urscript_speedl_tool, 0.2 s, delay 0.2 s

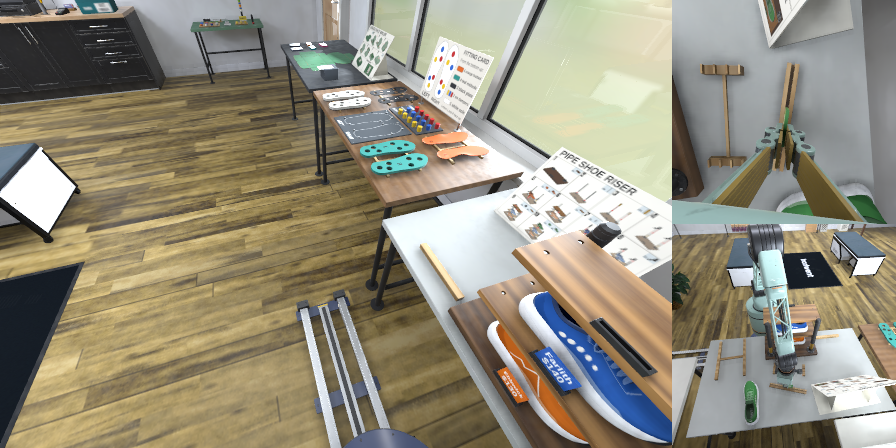R 858 648 171, 1 100 1, 100 -1 0, 4. Base. Head 37 48. Camera 731, 0 74 67, 100 0 0

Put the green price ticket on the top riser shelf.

speedl(in_tool([-0.016, -0.145, -0.176, -0.02, -0.01, -0.10]), a=5)
rq_move(255)
set_base([0.000, 0.000, 0.00])
set_head([0.00, 0.00])
